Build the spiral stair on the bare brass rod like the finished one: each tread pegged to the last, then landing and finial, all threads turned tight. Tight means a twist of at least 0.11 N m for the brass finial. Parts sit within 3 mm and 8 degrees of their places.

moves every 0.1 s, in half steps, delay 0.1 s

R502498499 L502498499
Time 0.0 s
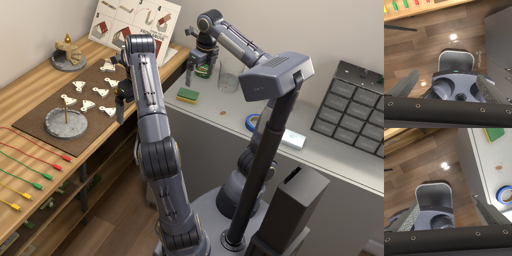C542 R537717559500600500567500574110e597677513 L486707488500600500567500574110e506680420

R502494499 L502494499
R502480499e500482500 L502480499e500482500
R501464497e500464500 L502464499e500464500
R502450499e499454498 L503450498e500454500
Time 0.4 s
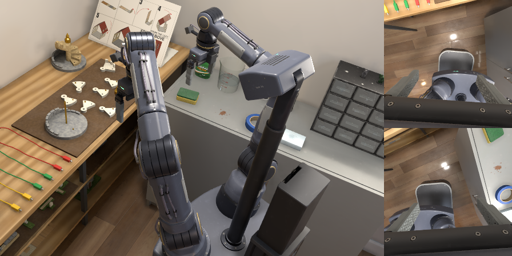C542 R537713559500600500567500574110e597674513 L486703488500600500567500574110e506677420

R502444499e495454499 L502444496e500454504
R502450499e497456499 L501450497e499456503
R501456497e500456500 L502456499e500458500
R501462497e503456501 L502464499e501456497
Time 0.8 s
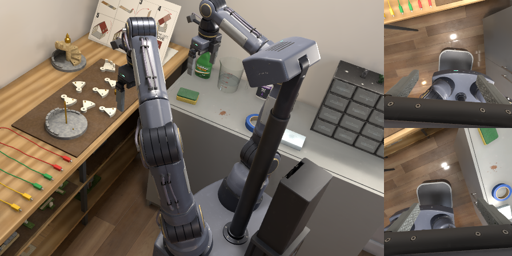C542 R537703559500600500567500574110e597664512 L486692488500600500567500574110e506667421

R503476498e505464501 L502476499e501464495
R503492498
R502500499
hold
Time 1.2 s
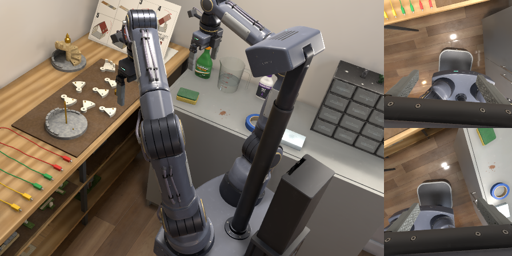C542 R537700559500600500567500574110e597660513 L486689488500600500567500574110e506662420

hold
hold
hold
Le510498501
hold
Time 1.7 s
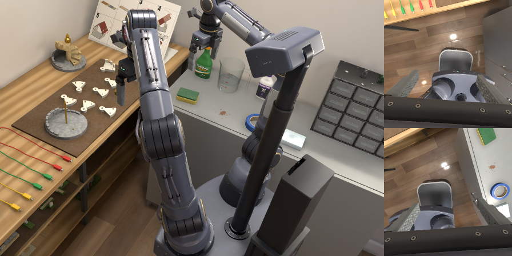C542 R537700559500600500567500574110e597660513 L486689488500600500567500574110e507662420

Le518496503
Le521494504
Le521494504
Le519496505
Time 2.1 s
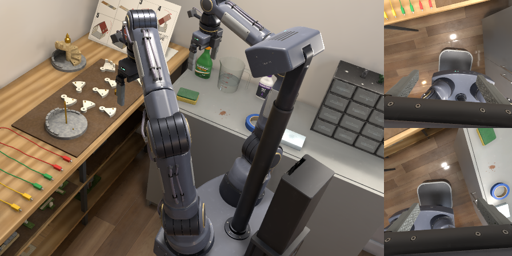C542 R537700559500600500567500574110e597660513 L486689488500600500567500574110e511661421

Le520496507
Le520496507
Le521496508
Le524496509
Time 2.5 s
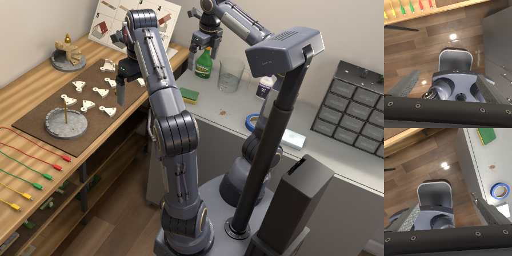C542 R537700559500600500567500574110e597660513 L486689488500600500567500574110e515660422

Le525496511
Le528496512
Le529496513
Le532496516
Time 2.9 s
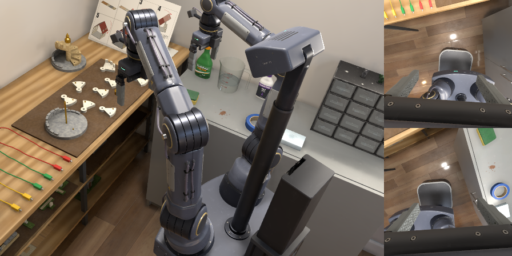C542 R537700560500600500567500574110e597660513 L486689488500600500567500574110e521660425

Le534498519
Le539500523
Le542500529
Le543502533
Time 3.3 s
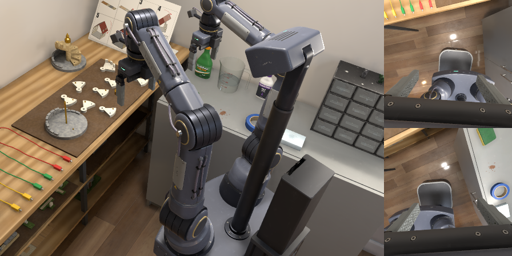C542 R537700560500600500567500574110e597660513 L486689488500600500567500574110e529659430

Le543504537
Le543506542
R500500496500500500460 L501500495e538506538
R487506487499500498460 L499500482e517502506
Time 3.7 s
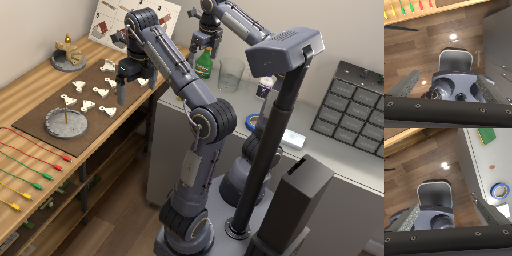C542 R537700559500600500567500574110e597660513 L486689488500600500567500574110e537660437

R471514475498500497460 L496500465
R452524461497500495500 L489498442
R437534451495500496500 L486498425
R428540445494500494460 L484500421e499498443
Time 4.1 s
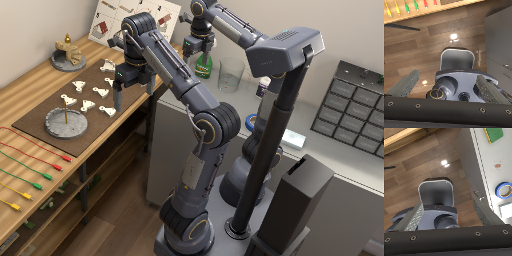C542 R528705553503600497567500574080e588660509 L484689478500600500567500574110e537660428

R427540443494500494462 L487500426e508502458
R424542442493500492500 L490500439e511502471
R424542442493500492500 L495498456e507502480
R423542443492500495500 L498498478
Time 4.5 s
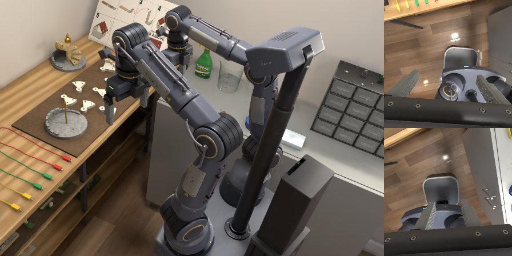C542 R511714541510599493567499574042e572663504 L481689465500600500567500574110e538660421

R425540444492500495500
R430538448494500494500
R436536450494500494500
R451528459495500496500e448528486
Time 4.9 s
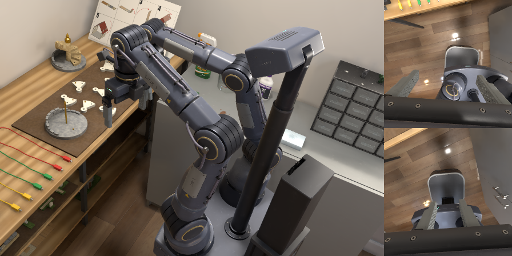C542 R496723530514598488567499574042e557669501 L481689464500600500567500574110e538660420

R465520472496500498500
R483508487
hold
hold
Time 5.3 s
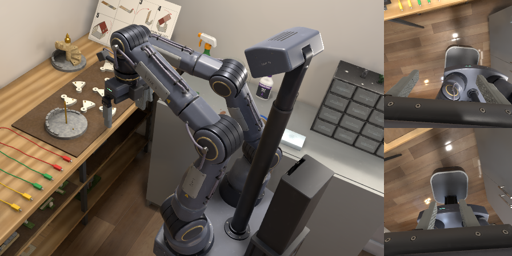C542 R491725526516598486567500574042e552672500 L481689464500600500567500574110e538660420

hold
hold
R502500499
R503500498 L503498498
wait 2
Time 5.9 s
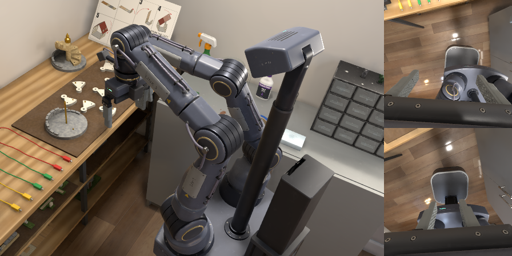C542 R491726526515598486567500574042e552672500 L481689464500600500567500574110e538660420

L504498500
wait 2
B503500502
B511499507
B524498514
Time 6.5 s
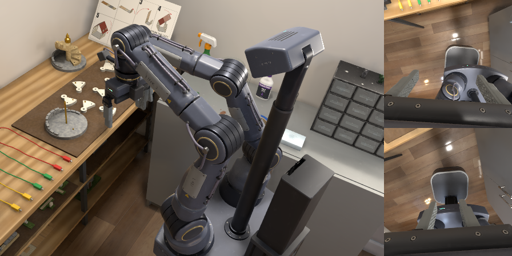C542 R490725526515598487567500574042e551672501 L481689464500600500567500574110e538660421

R499500503 B536497521
B547497527
B555497532
B562497537
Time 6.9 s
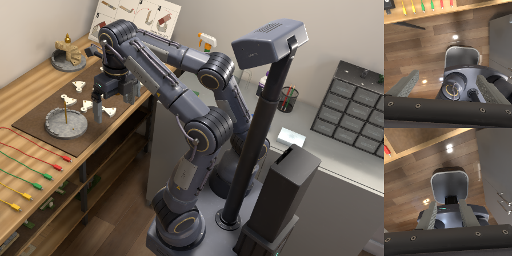C542 R474725532516598488562500579042e534672512 L469689470500600500562500579110e527660432

B566497539
B566497539
B564497538
B561497537
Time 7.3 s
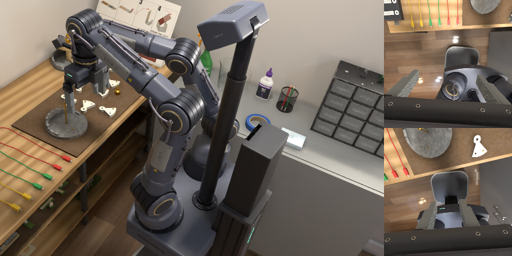C542 R446725540518598489552500585042e507672527 L447689477500600500552500585110e510660446

B552497531
B544497526
B534498520
B522499513
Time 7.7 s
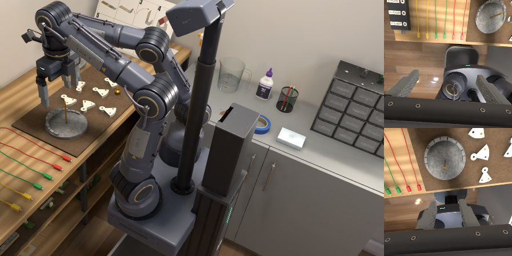C542 R424725543519598491544500590042e489671535 L431689480500600500545500590110e497660454

hold
hold
hold
hold
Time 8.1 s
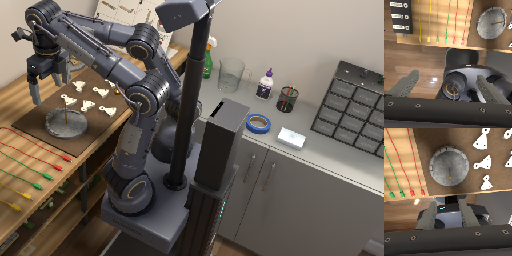C542 R420725543519598491543500590042e487671535 L428689481500600500543500590110e496660455

hold
hold
hold
hold
